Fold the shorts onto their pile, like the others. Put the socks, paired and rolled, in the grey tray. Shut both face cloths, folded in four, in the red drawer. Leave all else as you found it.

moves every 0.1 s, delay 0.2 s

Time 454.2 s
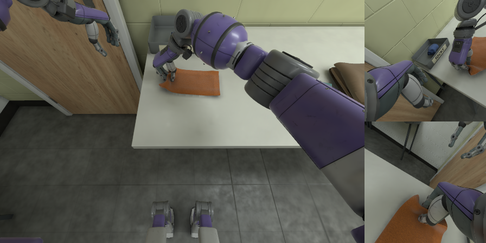C562 R486609360511599499401511512008t516528625i522550626m504551626r487548622e549553302 L441575362500600500457500410042t515482624i521424625m504424625r488424622e390522278 E500562

R503481500500500503500i497477488m501488493
R503481500500500503500i499476487
R502488500t505543478i498475487m502487493
R500495500i497475487
hold
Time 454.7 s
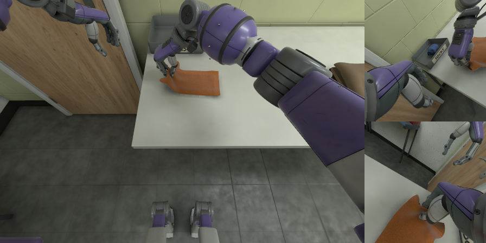C562 R487601360506600499401506511003t516533625i521550625m504551626r487547622e553552302 L441575362500600500457500410042t515482624i521424625m504424625r488424622e390522278 E500562

hold
hold
R508492498501500503500
R516484496501499506500
R521481496501498508500
R520482496500498507500
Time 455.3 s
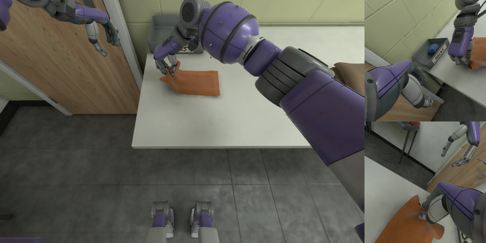C562 R488600359504600500401504512003t517533625i521549625m508551626r487547622e556552302 L441575362500600500457500410042t515482624i521424625m504424625r488424622e391522277 E500562

R518488497500499506500e523500495
R517494498500499506500
R518496498500500506500
R518496498500500506500
R517497498500500505500
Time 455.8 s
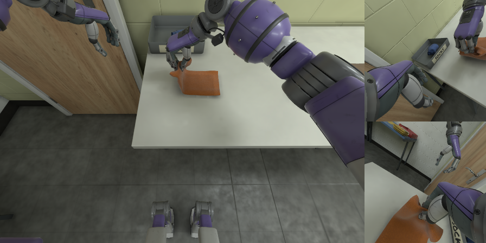C562 R498592358492600501401492509003t517533625i521550625m509551626r487547622e569553299 L441575362500600500457500410042t515482624i521424625m504424625r488424622e390522278 E500562

R517498499500500505500
R517501499500500506500
R517506498501500506500
R516508498501500506500
R516508499500500505500
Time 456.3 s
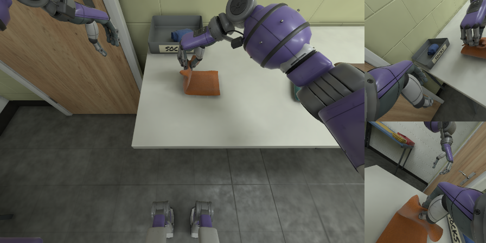C562 R507591357482598502402482510003t517533625i521550626m509552626r487547622e578556295 L441575362500600500457500410042t515482624i521424625m504424625r488424622e390522277 E500562

R516508499500499505500
R516509499500499505500
R514510499500500505500
R513511499500500505500
R513512499501500504500
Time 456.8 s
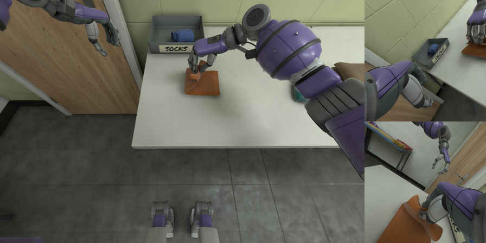C562 R515595356472596502404472509003t517533625i521550626m509552627r487547622e583561290 L441575362500600500457500410042t515482624i521424625m504424625r488424622e390522277 E500562

R512513499501500504500
R512512499500500504500m496485492
R511512498500500504500
R507507499
hold
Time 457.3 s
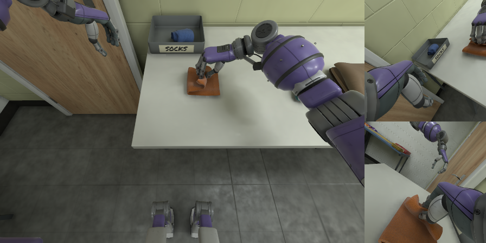C562 R522601355465593503407464509003t517533625i521550626m508552627r487547622e585565286 L441575362500600500457500410042t515482624i521424625m504424625r488424622e390522277 E500562

hold
R500501500
hold
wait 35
R505500497500500498500
R509500495499500496500t504542479
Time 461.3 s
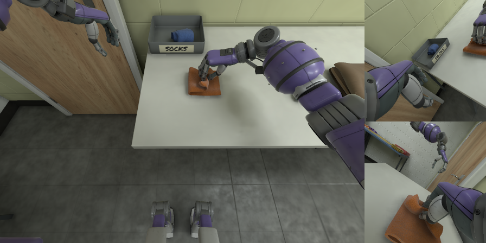C562 R523603355463593504408463508003t516533625i521550626m507552627r487547622e585566285 L441575362500600500457500410042t515482624i521424625m504424625r488424622e390522278 E500562

R507499496499500496500t502530488i498487494m497493495r499508501e508494499
R502498499500500496500t500504498i500511501m498511499r499520501
R500498500500500496500t499484500i501522501m498522499r500527500
R500497500500500496500t500479500i503526499m499521499r500519499
R500497500499500496500t500479500i502522498m499517499r501509499
